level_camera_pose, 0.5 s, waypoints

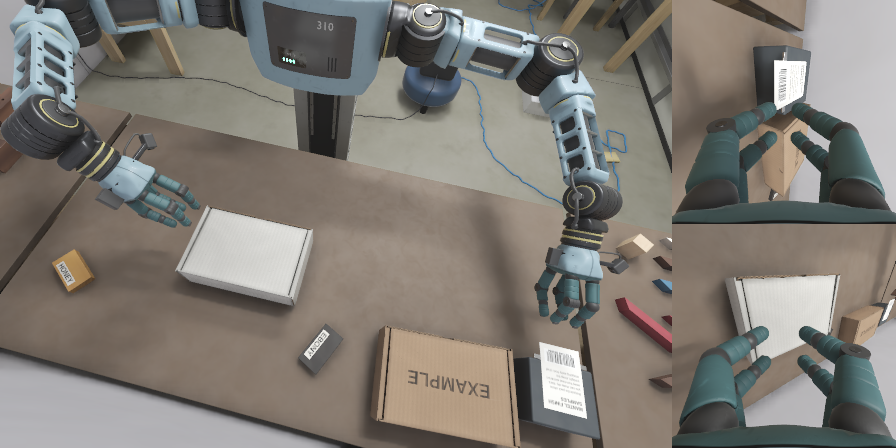R -266 518 275, 55 82 -15, 79 -57 -20, 30, tips 19 -23 131, 19 23 131, -19 24 131, -19 -23 131. L 459 566 103, -16 53 -83, -10 -85 -53, 15, tips 18 15 131, 19 -16 131, -19 -15 131, -19 16 131. Base. Camera 1489, 5 89 45, 100 -6 0
R434630319555582485579443480030t500500500i500500500m500500500r500500500 L615642276484553417490415447015t500500500i500500500m500500500r500500500 B500500500

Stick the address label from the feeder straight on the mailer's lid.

Rt500498500m500501500r500500501 L618648271484553417490415447015
